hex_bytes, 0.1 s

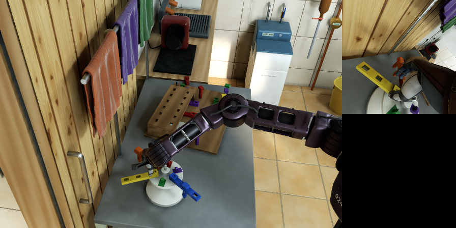R -65 943 812, -2 100 2, -29 -3 96, 39, tips 13 14 105, 20 65 105, 5 65 105, -8 34 56, -18 33 50. Base. Camera 1093, 1 65 76, 100 -2 0

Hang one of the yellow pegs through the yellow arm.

8047FA8008008008008458008008008008008008008008008008008008008008007FB7F37E7
